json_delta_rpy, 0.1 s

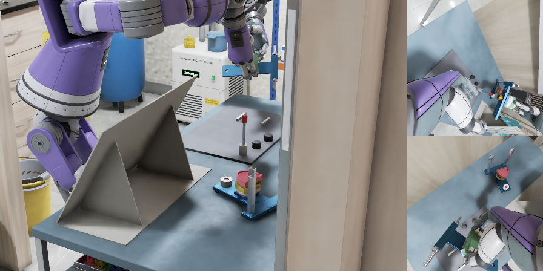R 500 -106 254, 17 73 -66, 11 -68 -73, 52, tips 16 14 124, 24 81 126, 6 81 125, -10 43 56. L 472 116 245, -33 -94 4, -54 22 81, 57, tips 15 -11 124, 24 -83 125, 7 -83 126, -10 -41 66. Base. Camera 647 -1857 798, -15 90 -40, 99 16 0

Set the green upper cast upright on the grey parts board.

{"right": {"position": {"x": -5.7, "y": 14.1, "z": 3.6}, "rotation": {"roll": 4.5, "pitch": -1.7, "yaw": 2.3}, "grip": 0.38}, "left": {"position": {"x": 1.0, "y": -7.3, "z": -2.0}, "rotation": {"roll": -2.4, "pitch": 4.0, "yaw": 3.1}}}
